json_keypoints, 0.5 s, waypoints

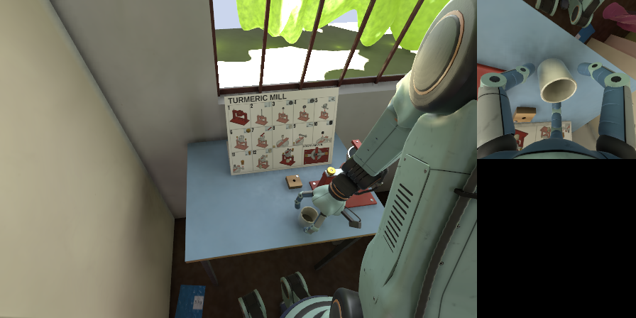R 234 -131 38, 5 29 -96, 21 93 29, 75, tips 0 -46 146, 40 23 146, -39 23 147. Base. Camera 49 183 676, 60 -22 -77, -35 -94 0
{"arm": {"points": [228.1, -166.1, 153.0, 224.4, -176.0, 24.3, 244.4, -87.0, 52.3], "thumb": [0.0, -45.7, 146.4], "index": [39.7, 22.7, 146.0], "middle": [-39.5, 23.0, 146.5]}, "base": [0.0, 0.0, 0.000]}

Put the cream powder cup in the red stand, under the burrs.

{"arm": {"points": [227.8, -165.9, 153.5, 225.5, -171.3, 26.4, 243.5, -92.0, 51.1], "thumb": [0.0, -39.7, 146.4], "index": [35.7, 20.7, 146.0], "middle": [-35.5, 20.0, 146.5]}, "base": [-0.2, 0.0, 0.000]}
